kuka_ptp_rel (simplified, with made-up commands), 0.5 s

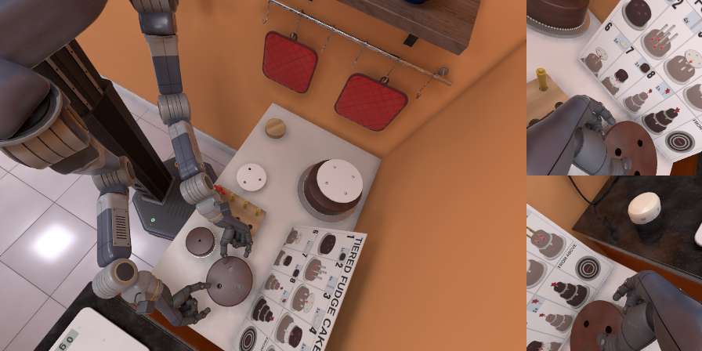R joints 36 -7 20 107 37 -66 47, 396 -419 112, 74 46 -48, 23 -86 -46, 36, tips 15 11 124, 15 81 125, 6 43 74, -10 40 66, -21 39 59. L joints -69 32 16 63 -31 -50 128, 443 -292 109, 24 -85 -47, -74 -47 47, 35, tips 15 -12 125, 15 -82 125, 6 -43 74, -10 -40 66, -21 -39 59. Torso joints 636. Base. Camera 461 -346 851, -1 40 -92, 96 25 10

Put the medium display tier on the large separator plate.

R: PTP_REL {A1 -0.72, A2 -1.92, A3 -0.97, A4 -7.22, A5 2.60, A6 8.16, A7 -4.79}
R: GRIP(35.4)
L: PTP_REL {A1 0.71, A2 -0.31, A3 -0.11, A4 -8.12, A5 -3.75, A6 7.32, A7 5.56}
L: GRIP(35.1)
